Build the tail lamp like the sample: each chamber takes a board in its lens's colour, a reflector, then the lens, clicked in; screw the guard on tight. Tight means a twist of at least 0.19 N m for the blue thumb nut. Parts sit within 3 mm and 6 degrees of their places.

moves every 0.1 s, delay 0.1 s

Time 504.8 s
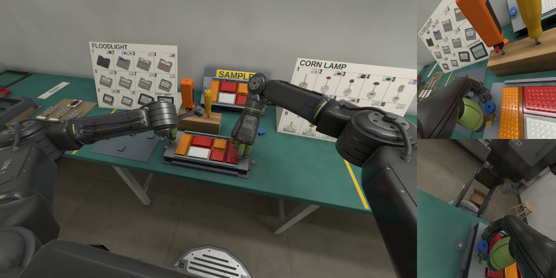C549 R535617338500600500459500409028t515525625i523568625m506569626r491540566l479539560e579558300 L467614352500600500541500409028t515474625i524431625m507432625r490459566l479461560e403571308 E512548

R501500498501508500500t500506500i500496500m500494500 L500501500499509500500t500494500i500504500m500505500
R501500498501530500500t501501499i500496500m500495499 L500501500499530500500t500500499i500504501m500501500
R501500498500548500500t502509497i500498499m500497498e545500481 L500500499500547499500t500500499i500504500
R502499498499554501500t503518494i499495498m500495497r499500497l500500497 L500499498500554499500t499491498i499502499m500503499
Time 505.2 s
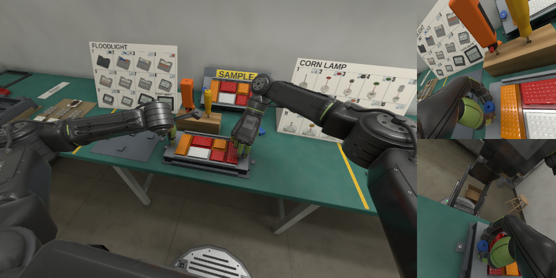C549 R535617338501600501443501418019t513528625i524564625m506562625r491540566l479539560e585558298 L467615352500600499522499402021t516472625i524436626m507437626r490459566l479461560e399570305 E512548

R502499498500552501500t505526491i499491497m500492496l501500497e546497474 L500499498500553499500t500482495i498505497m499507497r500500497l500500498
R501498498500547501500t504523492m500491496r500500497 L501499498501547499500t502476492i498511496m499511495
R500498498500543501500i498490497r500500497l501501497e530489479 L500498499501542499500i498512496m499511495r500500497l501500497
R500498499500540501500t505522493 L500498499500540498500r500500497e496493497
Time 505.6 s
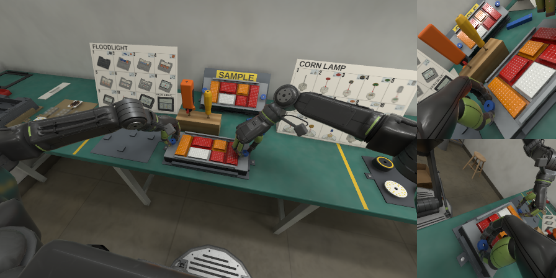C549 R536618338501600500402501479016t513532624i524563625m506562624r490540563l479539557e604558288 L466617352499600499450499414017t515469624i523435625m506438625r490459564l478460558e388566294 E512548

R500498499501537501500r500500497l500500498e516475485 L501497499500537498500m500510496l501499498
R500499499501536500500r500501497l500500498 L501497499501536499500r500500497l500500498
R500499499501535500500 L501497499501535499500l500500498
R500499499501531501500r500501498l500501498 L501498499500531499500r499500497l500500498
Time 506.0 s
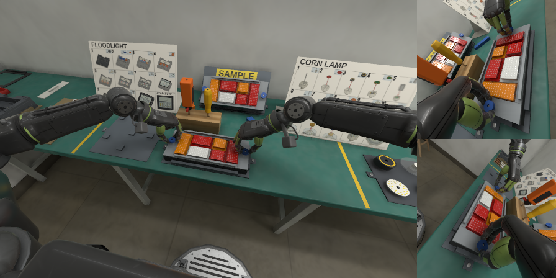C549 R536616338501600500407501536016t514531624i523563625m506561624r490540559l479540554e611545282 L466614353500600500411500454017t515468624i523435625m506438625r491460561l479460555e387563295 E512548

R500499499500528501500e495477500 L501497498500528499500t501483495i499510497m500508497l500499498
R500499499500526500500e498493501 L501497498500527500500t501485496i499509498m500507498r500499498l500499498
R500500499500526500500t505522492i499489497r500501499l500501499e504511500 L501498498500527500500t501483494i499510497m500509496l500499498
R500500498500532500500e504525502 L501498498500532500500t502480493i499511497r500499499
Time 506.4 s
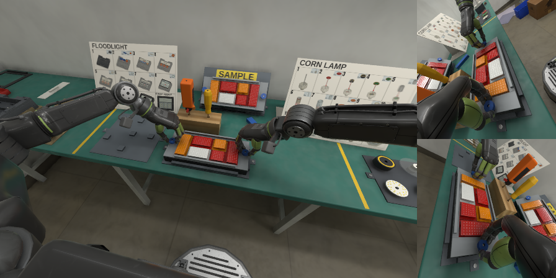C549 R536617337500600499430501571016t514531624i523563625m506561624r490541557l478541552e610538281 L466615353500600500400500496017t515469624i523436625m506438625r490459558l478459553e392565300 E512548

R500500499501540500500 L501498498500539500500t502482494i499509497r499499499l500499499
R500500500501546500500i498489496r499501499 L501497498500545500500t503479493i499511497m499510496
R500499500501550499500 L500497498500550500500t503478492i498511496m499510495r500499499e539495529
R500499500500554499500 L500497498500545500500t503477492r500499499
